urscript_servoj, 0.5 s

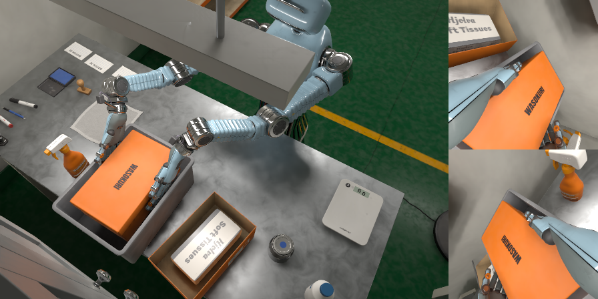R joints 65 44 4 55 62 -80 83, 751 -278 222, 26 95 -14, 63 -28 -73, 54, tips 57 140 61, 29 205 87, 5 218 92, -20 206 87, -45 176 76. L joints 85 -5 -5 47 17 -66 120, 754 -196 223, 27 -95 -14, -63 -28 72, 55, tips 57 -140 61, 29 -204 87, 5 -218 92, -20 -206 87, -45 -175 76. Torso joints 349. Camera 1036 287 1188, -44 -27 -86, -53 85 1
servoj([1.1354, 0.7618, 0.0692, 0.9536, 1.0897, -1.3926, 1.4439]) # right
rq_move(127) # right
set_thumb([0.057, 0.140, 0.061]) # right
set_index([0.029, 0.205, 0.087]) # right
set_middle([0.005, 0.218, 0.092]) # right
set_ring([-0.020, 0.206, 0.087]) # right
set_little([-0.045, 0.176, 0.076]) # right
servoj([1.4766, -0.0828, -0.0831, 0.8138, 0.3004, -1.1527, 2.0940]) # left
rq_move(126) # left
set_thumb([0.057, -0.140, 0.061]) # left
set_index([0.029, -0.204, 0.087]) # left
set_middle([0.005, -0.218, 0.092]) # left
set_ring([-0.020, -0.206, 0.087]) # left
set_little([-0.045, -0.175, 0.076]) # left
set_torso([0.349])

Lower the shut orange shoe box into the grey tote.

servoj([0.9916, 0.7029, 0.0395, 1.0527, 1.0414, -1.2909, 1.4201]) # right
set_thumb([0.057, 0.141, 0.061]) # right
set_index([0.029, 0.204, 0.087]) # right
set_ring([-0.020, 0.204, 0.090]) # right
set_little([-0.045, 0.173, 0.080]) # right
servoj([1.4283, -0.0387, -0.4059, 0.7365, 0.4454, -0.9964, 2.1972]) # left
rq_move(127) # left
set_index([0.030, -0.205, 0.086]) # left
set_ring([-0.020, -0.202, 0.094]) # left
set_little([-0.045, -0.175, 0.079]) # left
